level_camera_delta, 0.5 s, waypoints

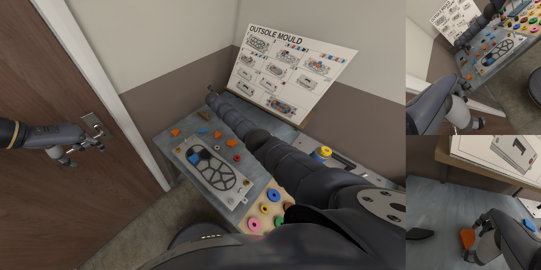R 138 611 622, -3 98 21, 97 -2 23, 33, tips 15 13 125, 15 79 126, 7 44 74, -10 40 66, -22 40 59. L -340 367 209, 0 100 0, -77 0 -64, 40, tips 15 -9 124, 15 -85 125, 6 -43 74, -10 -40 66, -22 -39 60. Base. Head -14 52. Camera 630, 0 79 61, 100 0 0

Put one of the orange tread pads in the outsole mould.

R498473497500494500484t500508499i501492499m500500496r500501495l501500497 L500500500500500500501t500500500i500500500m500499500r500500499l500500500 B500500500 E500500
